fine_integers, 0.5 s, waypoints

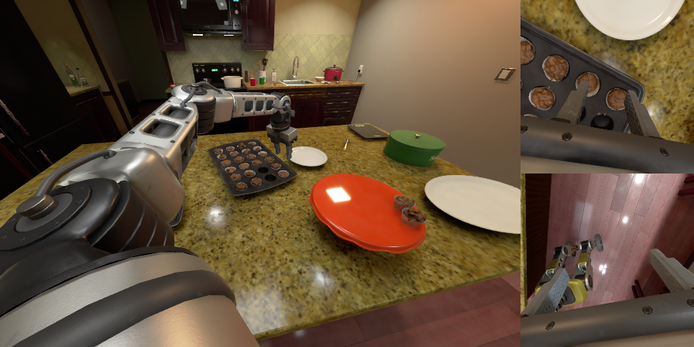R 299 -355 396, 0 0 -100, 0 -100 0, 110. L 573 475 96, 23 1 -97, 3 -100 0, 49. Base. Head 49 35. Camera 97 67 440, 53 62 -58, 76 -65 0
29940,-35542,39645,-31412,-7,-12,11000,57291,47542,9623,-31131,-468,-3639,4949,0,0,0,8609,6195

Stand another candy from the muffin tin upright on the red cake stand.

29953,-35556,39635,-31415,-6,-6,11000,57127,50657,6122,-31149,-105,-3768,4949,-28,-1,1,8605,6193
